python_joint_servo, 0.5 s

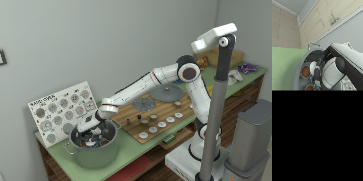R joints -50 15 108 -37 25 16, 490 461 155, 16 -14 -98, 66 75 0, 2, tips 24 49 155, 26 81 156, 9 64 90, -15 61 80, -31 59 73. Torso joints 470. Base. Camera -504 925 1110, 67 -54 -51, -64 -77 -2
arm.servo_j([-0.879, 0.270, 1.889, -0.640, 0.436, 0.277])
arm.gripper.move(0.002)
arm.move_thumb(0.024, 0.049, 0.155)
arm.move_index(0.026, 0.081, 0.156)
arm.move_middle(0.009, 0.064, 0.090)
arm.move_ring(-0.015, 0.061, 0.080)
arm.move_little(-0.031, 0.059, 0.073)
torso.move(0.470)
base.move(0.000, 0.000, 0.000)

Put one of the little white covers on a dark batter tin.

arm.servo_j([-0.876, 0.288, 1.947, -0.764, 0.343, 0.457])
arm.gripper.move(0.000)
arm.move_thumb(0.024, 0.051, 0.154)
arm.move_index(0.026, 0.078, 0.155)
arm.move_middle(0.009, 0.063, 0.095)
arm.move_ring(-0.015, 0.059, 0.084)
arm.move_little(-0.030, 0.058, 0.076)
